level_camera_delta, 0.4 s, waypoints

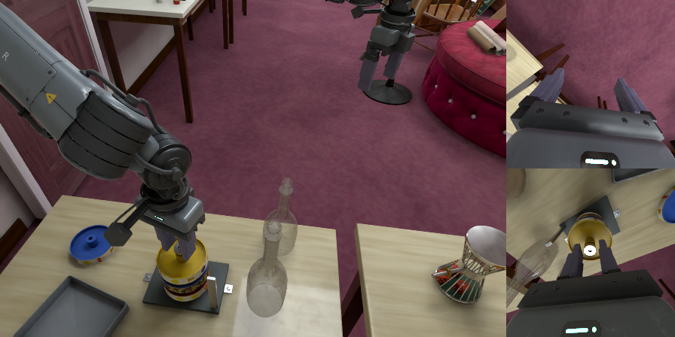R -118 489 320, 0 100 0, -90 0 44, 32. L 309 353 707, 0 100 0, 77 0 64, 94. Base. Camera 627, 2 68 73, 100 -3 0

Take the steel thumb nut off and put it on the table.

R502500500500601500498 L500500500 B500500500
